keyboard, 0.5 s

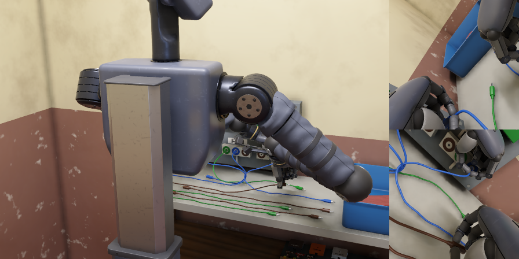R 293 624 1392, 9 100 -1, 40 -3 92, 0, tips 16 37 105, 19 56 107, 7 45 63, -10 42 56, -22 41 51. L 320 586 1554, 41 91 11, -86 34 38, 0, tips 19 -39 105, 19 -53 108, 7 -44 64, -10 -41 57, -21 -40 52. Base. Camera 673, 0 28 96, 100 2 0

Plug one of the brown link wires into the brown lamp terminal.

L> f1 s6 thumb -1 7 4 index -1 -7 5 middle 0 -1 2 ring -1 -2 0 little -1 -2 0
